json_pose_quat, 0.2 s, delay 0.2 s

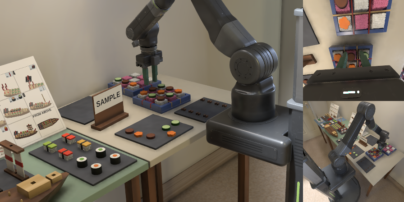R 606 -84 78, 0 0 -100, -6 -100 0, 38. Base. Camera -762 1358 800, 64 -67 -38, -74 -67 -6
{"arm": {"position": [0.606, -0.084, 0.078], "rotation": [0.002, -1.000, 0.028, -0.001], "gripper": 0.038}, "base": [0.000, 0.000, 0.000]}

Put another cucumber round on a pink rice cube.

{"arm": {"position": [0.499, -0.020, 0.079], "rotation": [0.001, -1.000, 0.017, -0.002]}}
